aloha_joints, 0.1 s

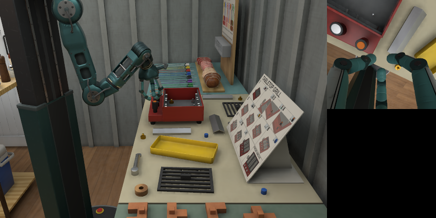R joints -35 3 132 41 -108 125, 297 235 162, 12 9 -99, 34 -94 -5, 24, tips 0 -20 152, 18 10 152, -18 10 152. Torso joints 792. Base. Camera 837 -903 627, -36 85 -39, 92 38 -3
[-0.603, 0.045, 2.303, 0.720, -1.889, 2.180, 0.16, 0.000, -0.020, 0.152, 0.018, 0.010, 0.152, -0.018, 0.010, 0.152, 0.792, 0.000, 0.000, 0.000]

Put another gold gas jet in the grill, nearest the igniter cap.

[-0.597, 0.051, 2.292, 0.723, -1.889, 2.176, 0.17, 0.000, -0.020, 0.152, 0.018, 0.010, 0.152, -0.018, 0.010, 0.152, 0.792, -0.035, 0.001, -0.052]
